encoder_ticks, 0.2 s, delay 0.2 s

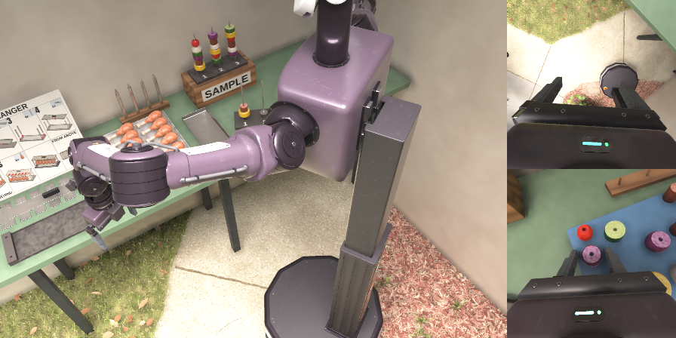R joints 54 69 -123 76 7 -35 -43, 414 -601 28, 50 -50 -70, -70 -71 0, 53. L joints -39 122 17 100 -60 20 121, 451 429 293, 0 0 -100, 0 -100 0, 110. Torso joints 946. Base. Camera -237 761 1245, 37 -54 -76, -86 -50 -7
2661,2837,646,2912,2127,1645,1559,53,1604,3438,2240,3182,1370,2273,3422,110,946,0,0,2048

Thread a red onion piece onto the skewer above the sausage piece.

2661,2838,646,2912,2128,1645,1559,33,1604,3438,2240,3182,1370,2273,3422,110,946,0,0,2048
